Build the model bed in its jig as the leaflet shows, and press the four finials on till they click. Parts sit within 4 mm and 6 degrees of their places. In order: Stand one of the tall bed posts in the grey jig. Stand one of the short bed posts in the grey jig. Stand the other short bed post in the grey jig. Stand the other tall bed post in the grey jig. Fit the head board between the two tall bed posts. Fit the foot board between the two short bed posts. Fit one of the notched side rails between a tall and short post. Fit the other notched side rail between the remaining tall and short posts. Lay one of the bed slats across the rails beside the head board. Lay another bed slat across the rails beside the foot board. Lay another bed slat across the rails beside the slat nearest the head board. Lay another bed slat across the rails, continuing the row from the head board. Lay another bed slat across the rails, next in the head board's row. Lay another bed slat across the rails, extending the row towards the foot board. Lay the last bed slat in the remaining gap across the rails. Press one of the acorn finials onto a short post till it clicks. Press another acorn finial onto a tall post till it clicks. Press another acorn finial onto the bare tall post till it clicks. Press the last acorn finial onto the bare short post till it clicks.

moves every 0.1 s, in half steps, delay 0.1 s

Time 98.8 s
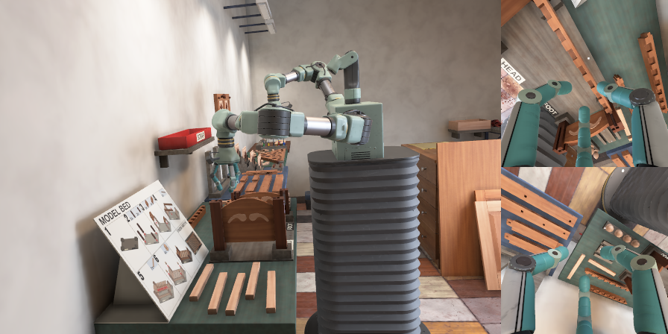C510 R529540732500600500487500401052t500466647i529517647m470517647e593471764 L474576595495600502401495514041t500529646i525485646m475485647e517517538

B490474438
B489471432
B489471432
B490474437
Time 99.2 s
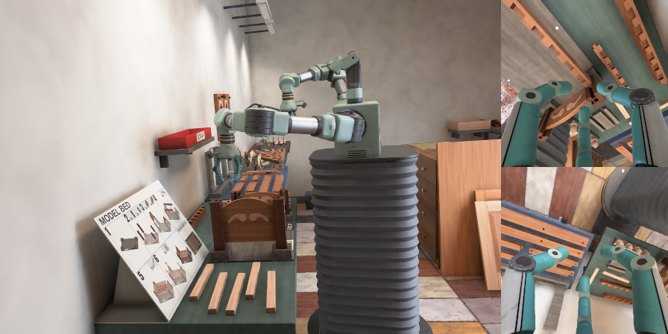C510 R552541755500600500470500405052t500466647i529517647m470517647e619472775 L474576629496600503405495531041t500529646i525485646m475485647e507517563

B492479448
L498502492 B495485464
B497493483
hold
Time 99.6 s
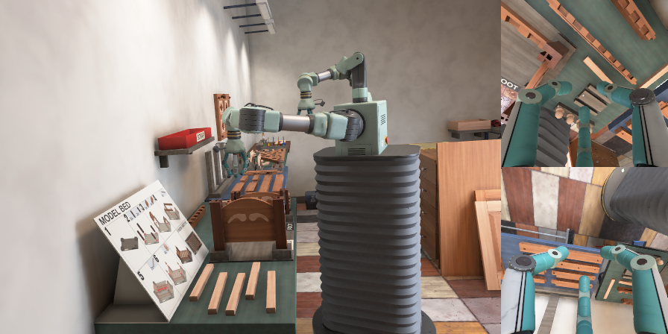C510 R575541771500600499456499410052t500466647i529517647m470517647e644471780 L479575659496600503411495545041t500529646i525485646m475485647e501517588

hold
L500498496
hold
hold
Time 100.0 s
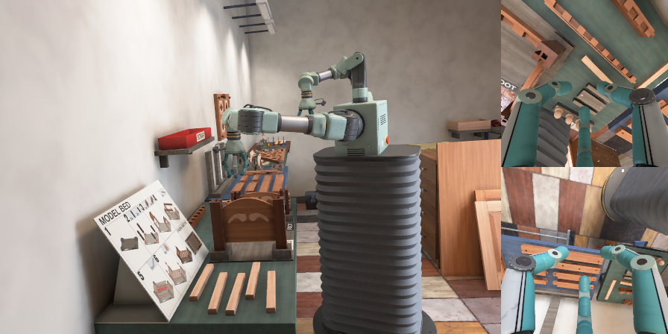C510 R575540770500600500456500410052t500466647i529517647m470517647e645471780 L478576658497600503411495545041t500529646i525485646m475485647e501517589

hold
hold
hold
hold
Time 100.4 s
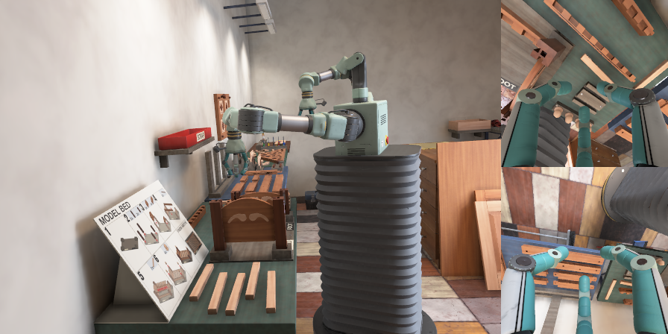C510 R576541771500600500455500410052t500466647i529517647m470517647e645471780 L479576659496600503411495545041t500529646i525485646m475485647e501517589

L485498492502494508500t500504500i504498500m496498500
L469504486502488517500
L444524476503482525500
L427548469503480530500
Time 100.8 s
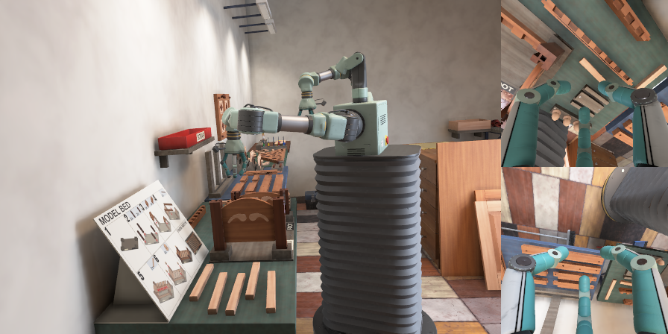C510 R575541771500600500456500410052t500466647i529517647m470517647e645471780 L476576658492600504410491543047t500531646i527484646m473484647e501517588

L408568463507478532500
L400576460509476536500
L397580459511476537500
L399578458511476537500
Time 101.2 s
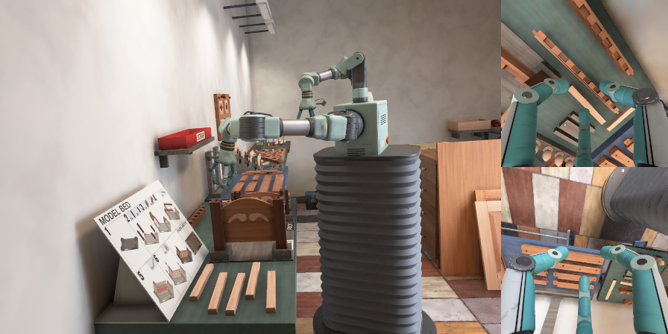C510 R575541771500600500456500410052t500466647i529517647m470517647e645471780 L461587653473596505408473530050t500533646i529483646m471483647e502525584

L408572463510480533500
L420562468511482530500
L442556477510486524500
L463548485508488521500
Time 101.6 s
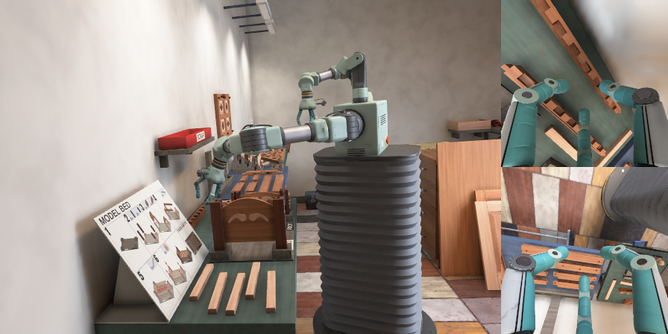C510 R575541771500600500456500410052t500466647i529517647m470517647e645471780 L443600646454589506413454516050t500533646i529483646m471483647e502535581

L485532492
hold
hold
L503496501501500502500
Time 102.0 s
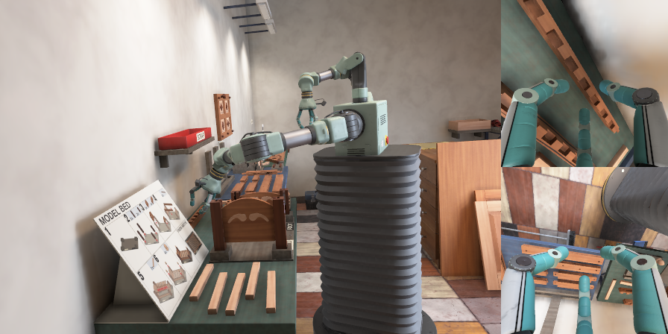C510 R575541771500600500456500410052t500466647i529517647m470517647e645471780 L438607644446584506416446510050t500533646i529483646m471483647e503541581

hold
hold
L494512501498500487500
L487528502497500475500
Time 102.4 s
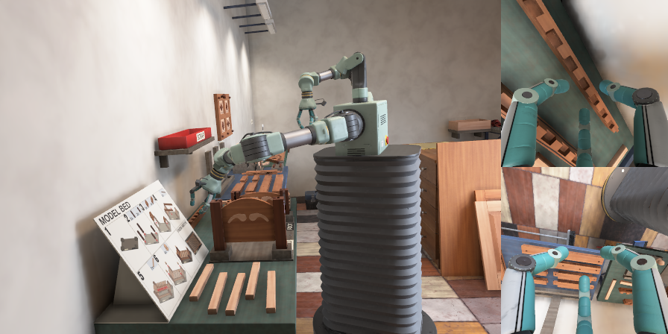C510 R575541771500600500456500410052t500466647i529517647m470517647e645471780 L438607645446584506417445510050t500533646i529483647m471483647e503541581

L479538503497500466500
L479540503497500466500
L481538503497500468500
L486536503497500470500
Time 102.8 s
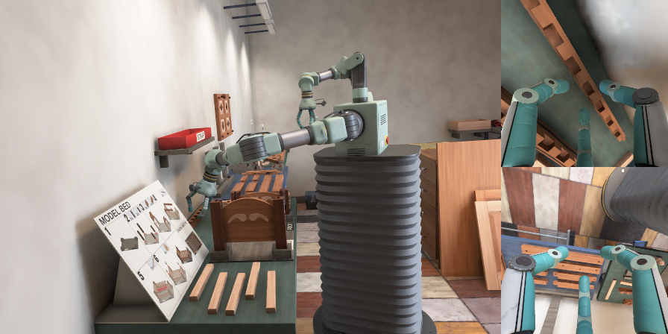C510 R575541771500600500456500410052t500466647i529517647m470517647e645471780 L435613645461592505409461510050t500533646i529483647m471483647e501542588

L487530502497500475500
L492524502498500479500t500496500i497502500m504503500
L496512500t500489500i490506500m511506500
Lt500489500i490506500m511506500
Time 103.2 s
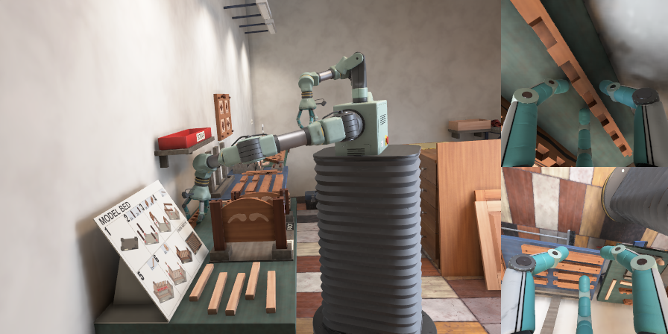C510 R575541771500600500456500410052t500466647i529517647m470517647e645471780 L433619645477597503403477511049t500532646i528484646m472484647e498545599

Lt500488500i490506500m511506499
Lt500495500i495503500m506503499
Lt500501500i495503500m504503500
Lt500494497i494504497m506505497
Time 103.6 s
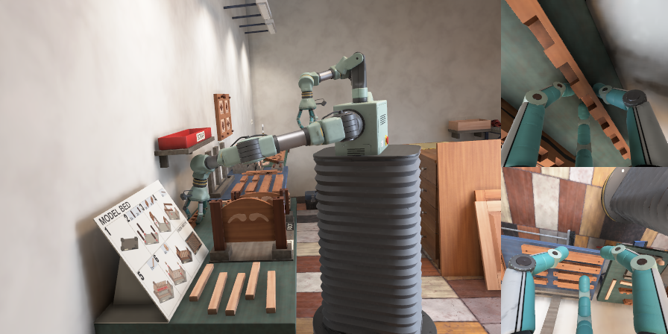C510 R575541771500600500456500410052t500466647i529517647m470517647e645471780 L432620645479598503403479511027t500522648i519489647m483489647e498545601

Lt500485493i484510491m516511491
L505496497t500477489i477514484m523515484
L524486495501504506500t500477488i478515484m522515483
L546472489502510513500t500477488i484514487m517515486
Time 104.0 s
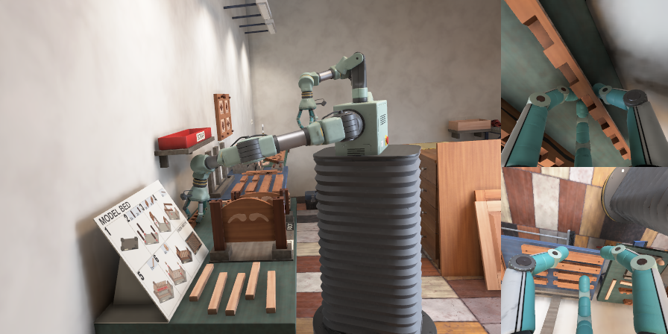C510 R575541771500600500456500410052t500466647i529517647m470517647e645471780 L432620645479598503403479511015t500521647i508490643m492490643e498545600

L572446482502520517500i486514489m515514488
L586420475502526517500t500477489
L590396474499532512500
L585382474496534506500
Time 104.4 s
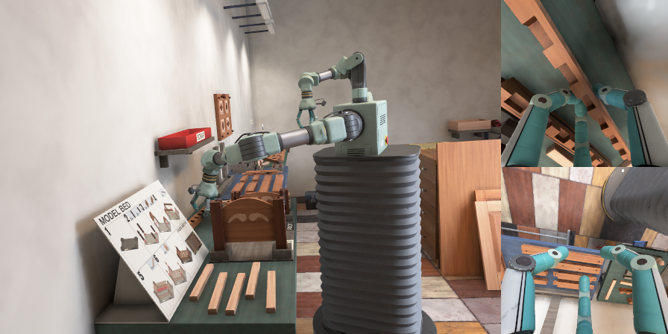C510 R575541771500600500456500410052t500466647i529517647m470517647e645471780 L442613643471596506407471520013t500521646i506490642m495490642e501540585

L583376474495538503500
L584378472491542500500e533430439
L591386466488550499500
L594398460484558499500
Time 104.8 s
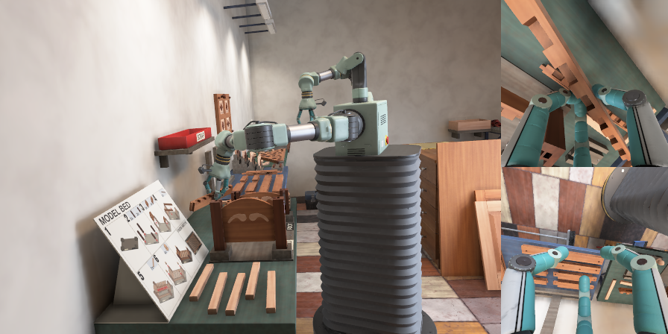C510 R575541771500600500455500410052t500466647i529517647m470517647e645471780 L457592638469595510415468541013t500520646i506490642m495490643e508529570

L592416457480564496500t500479489i487514489m514515488
L587432455478570495500
L576448456477572494500
L567460456477574494500
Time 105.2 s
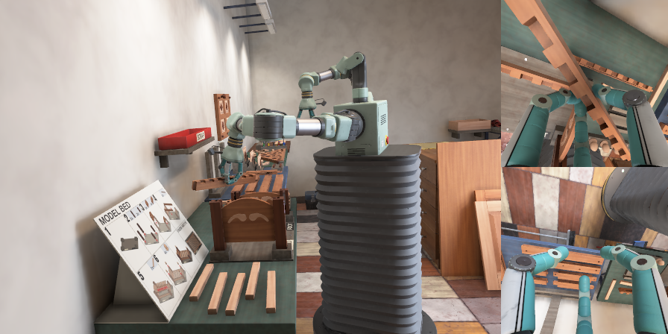C510 R576541771500600500456500410052t500466647i529517647m470517647e645471780 L473577631474596510435475572013t500520646i506490642m495490643e515521560

L560470455477574494500
L557476454479572493500
L556480455480572492500
L554482456483572493500
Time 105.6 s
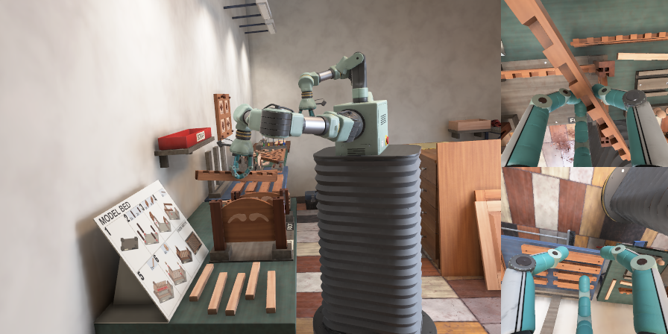C510 R575541771500600500456500410052t500466647i529517647m470517647e645471780 L484572623481598507473488596013t500520646i506490642m495490643e521519553

L552482456486574494500
L549484456486574494500
L549486456486576494500
L549486456488576493500
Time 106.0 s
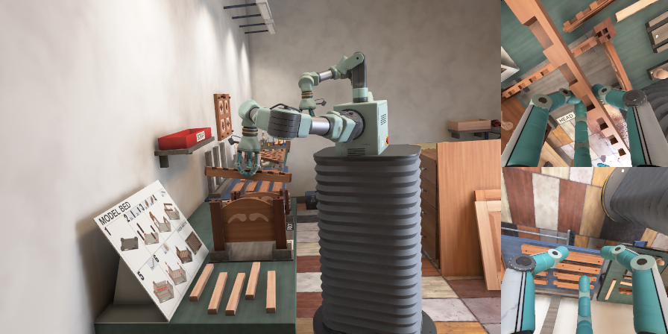C510 R575541771500600500456500410052t500466647i529517647m470517647e645471780 L493569615487599505517498598013t500520646i506490642m495490643e527519547

L549488456490576494500
L549488454490574494500
L547488455492574493500
L547488455492576493500
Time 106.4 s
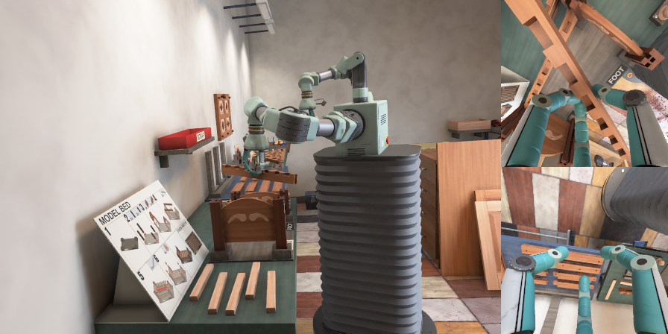C510 R575541771500600500456500410052t500466647i529517647m470517647e645471780 L502567607492600502559503580013t500520646i506490642m495490643e533522542

L548490456495576494500
L548490456495576494500
L547490455496576493500
L545490456496574493500
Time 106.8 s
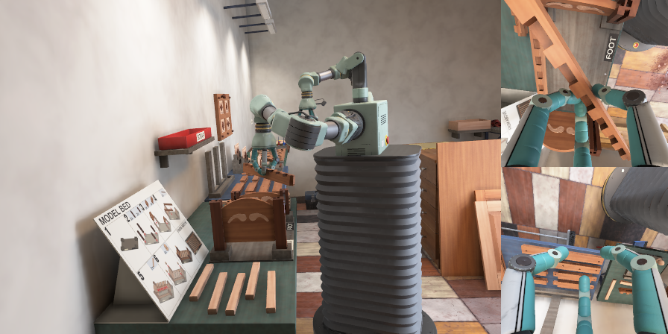C510 R575541771500600500456500410052t500466647i529517647m470517647e645471780 L510566599497600501589502546013t500520646i506490642m495490643e540527537

L542494459497570495500
L539498465497562495500
L530504474499546494500
L520510481500530496500
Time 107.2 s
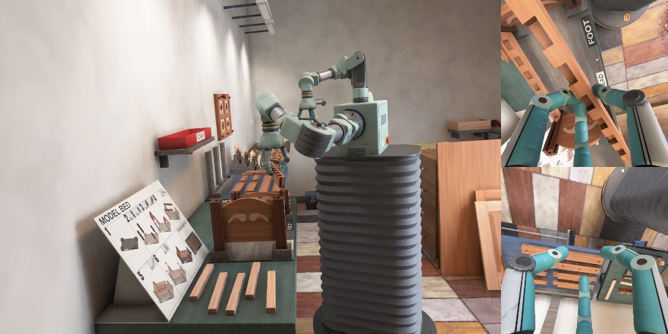C510 R575541771500600500456500410052t500466647i529517647m470517647e645471780 L517565591500600500600500504013t500520646i506490642m495490643e546533533

Re496500500 L513514489499520498500e520494490
L510512493499512498500e515486490
hold
hold
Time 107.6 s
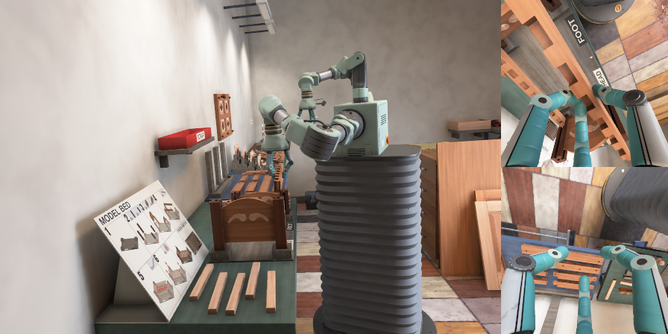C510 R575541771500600500456500410052t500466647i529517647m470517647e645471780 L520568588503600500599497489013t500520646i506490642m495490643e550533531

hold
hold
L500502500499498494500
L498508501499498489500
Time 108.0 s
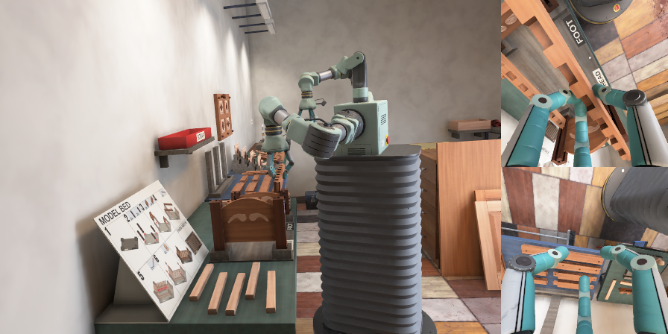C510 R575541771500600500456500410052t500466647i529517647m470517647e645471780 L520568588503600500599497488013t500520646i506490642m495490643e550533531

L500510500499498489500
L500510500
L502510499
L503512501
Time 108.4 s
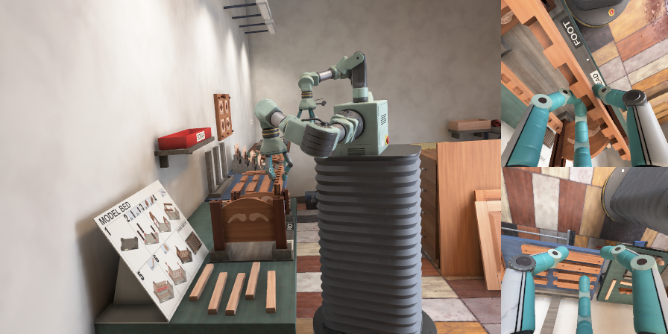C510 R575541771500600500456500410052t500466647i529517647m470517647e645471780 L520570588509600499599491489013t500520646i506490642m495490643e549532531

L504514498
L504514498
hold
hold
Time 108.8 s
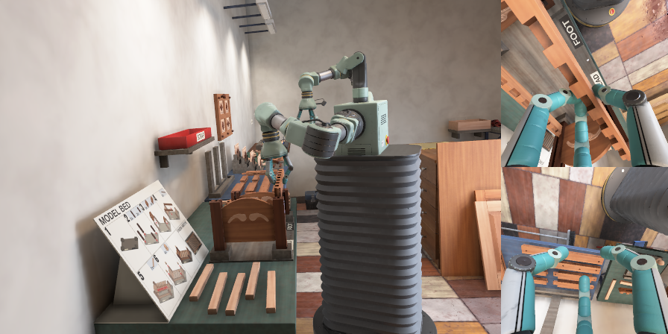C510 R575541771500600500456500410052t500466647i529517647m470517647e645471780 L520573588509600499599491489013t500520646i506490642m495490643e550533531

hold
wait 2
L501512497
L502528495
L502544495502500499500
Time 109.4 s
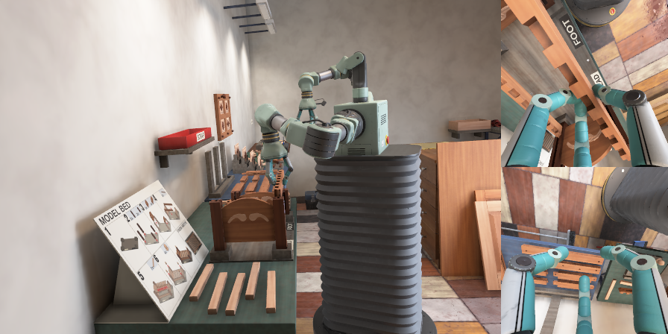C510 R575541771500600500455500410052t500466647i529517647m470517647e645471780 L520575588508600499599492489013t500520646i506490642m495490643e551533531

L503546496
L504540498
L502530499
L503522501
